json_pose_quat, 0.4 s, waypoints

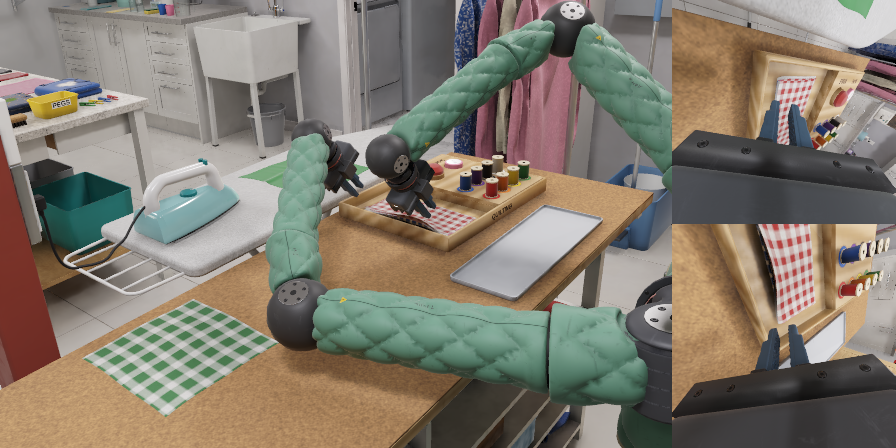R 668 -117 92, -6 -64 -77, -7 -77 64, 14. L 880 -136 90, -6 -64 -77, -7 -76 64, 14. Base. Camera -46 1071 706, 58 -70 -42, -79 -61 -5
{"right": {"position": [0.668, -0.117, 0.092], "rotation": [0.340, 0.939, -0.044, -0.015], "gripper": 0.014}, "left": {"position": [0.880, -0.136, 0.090], "rotation": [0.341, 0.939, -0.042, -0.016], "gripper": 0.014}, "base": [0.000, 0.000, 0.000]}

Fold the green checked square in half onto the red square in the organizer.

{"right": {"position": [0.671, -0.099, 0.095], "rotation": [0.317, 0.948, -0.003, -0.001]}, "left": {"position": [0.882, -0.101, 0.094], "rotation": [0.315, 0.949, -0.006, -0.003]}}
